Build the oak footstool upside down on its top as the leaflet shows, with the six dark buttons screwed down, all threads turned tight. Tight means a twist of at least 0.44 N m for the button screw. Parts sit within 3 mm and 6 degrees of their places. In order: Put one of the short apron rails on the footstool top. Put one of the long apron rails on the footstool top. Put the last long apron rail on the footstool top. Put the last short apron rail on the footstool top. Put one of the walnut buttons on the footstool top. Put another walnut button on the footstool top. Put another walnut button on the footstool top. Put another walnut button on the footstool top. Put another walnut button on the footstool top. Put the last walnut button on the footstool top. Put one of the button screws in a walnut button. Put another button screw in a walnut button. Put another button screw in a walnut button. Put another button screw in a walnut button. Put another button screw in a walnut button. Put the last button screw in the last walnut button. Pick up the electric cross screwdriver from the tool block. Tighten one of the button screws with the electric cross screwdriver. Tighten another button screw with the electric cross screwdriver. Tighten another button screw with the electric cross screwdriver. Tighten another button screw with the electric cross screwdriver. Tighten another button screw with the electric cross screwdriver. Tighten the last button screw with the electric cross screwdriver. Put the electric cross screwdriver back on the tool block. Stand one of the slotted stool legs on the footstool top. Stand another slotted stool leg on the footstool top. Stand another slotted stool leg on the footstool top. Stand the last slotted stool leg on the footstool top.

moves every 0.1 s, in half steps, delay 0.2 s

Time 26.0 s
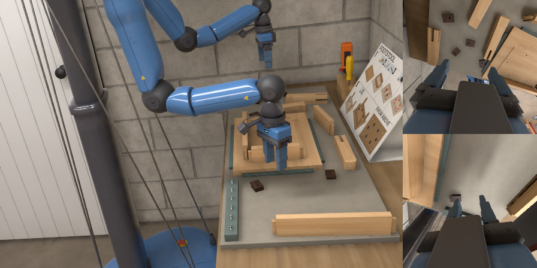C526 R534660503500600501537501407044e461604528 L549636668500600500509500400094e473596652

R529510382498552499500
R528508383497540500500
R525506394497528500500
R520506420498516499500
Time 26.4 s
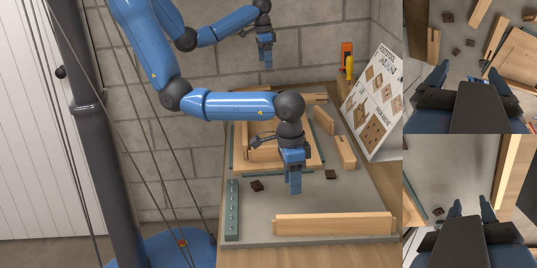C526 R540662477500600501497501400044e474598516 L549636668500600500509500400094e473596652

R513504450
R507500478
hold
R499498502
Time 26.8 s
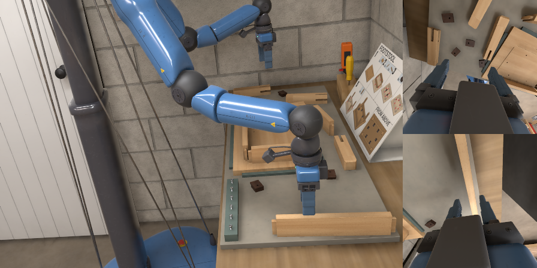C526 R544664461500600500487500401044e480593508 L549636668500600500509500400094e473596651

hold
R500502500500500500488
R502512501
R500522503
